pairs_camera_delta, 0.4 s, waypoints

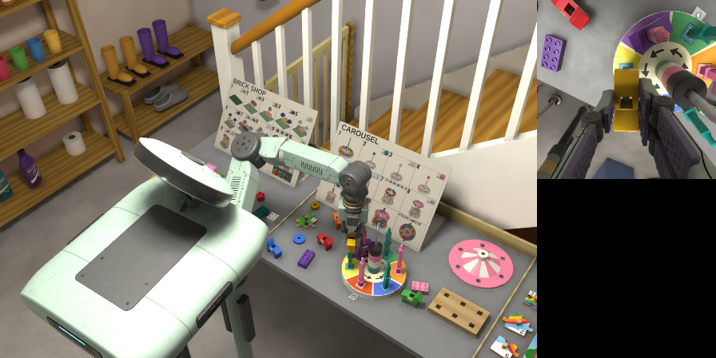R 250 175 1690, 6 74 67, 98 7 -17, 23. Base. Camera 1448, -6 -74 -67

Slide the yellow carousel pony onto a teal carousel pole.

position x=+3 y=+31 z=+28 rotation rx=-0.4 ry=+0.0 rz=+0.0 grip=-10 | base forward=+0 left=+0 turn_left=+0.0
